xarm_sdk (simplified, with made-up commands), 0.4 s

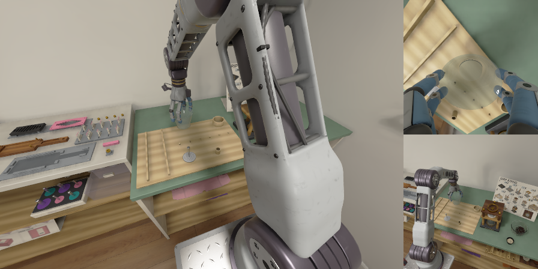R 888 80 930, 0 0 -100, 76 -65 0, 94, tips 19 -57 147, 18 53 147, -18 53 147, -18 -54 147. Head -18 43. Camera 315 164 1313, 70 -23 -68, -31 -95 0
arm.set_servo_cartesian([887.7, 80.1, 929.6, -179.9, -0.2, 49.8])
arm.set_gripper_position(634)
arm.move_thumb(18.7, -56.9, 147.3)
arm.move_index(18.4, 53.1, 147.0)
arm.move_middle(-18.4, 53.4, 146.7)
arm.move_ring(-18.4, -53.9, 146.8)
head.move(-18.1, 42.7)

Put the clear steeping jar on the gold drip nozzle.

arm.set_servo_cartesian([869.2, 17.4, 1001.9, -180.1, 0.3, 49.8])
arm.set_gripper_position(535)
arm.move_thumb(18.5, -42.1, 148.1)
arm.move_index(18.4, 26.7, 145.9)
arm.move_middle(-18.4, 27.2, 145.8)
arm.move_ring(-18.4, -24.8, 145.8)
head.move(-18.3, 42.6)
